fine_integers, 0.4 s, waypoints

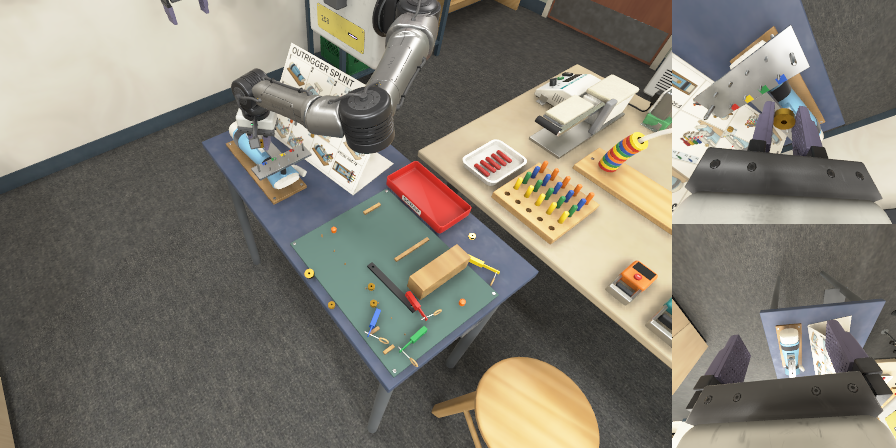R 380 -360 341, 0 0 -100, -100 -1 0, 94. L 448 95 184, 0 -7 -100, 69 -72 5, 25. Base. Camera 817 871 927, -38 -46 -80, -77 64 -1
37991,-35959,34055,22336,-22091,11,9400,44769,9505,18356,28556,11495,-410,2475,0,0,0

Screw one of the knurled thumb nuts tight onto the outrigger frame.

37982,-35969,34055,22341,-22096,7,9400,41796,369,17797,27290,14857,-256,0,-18,2,0
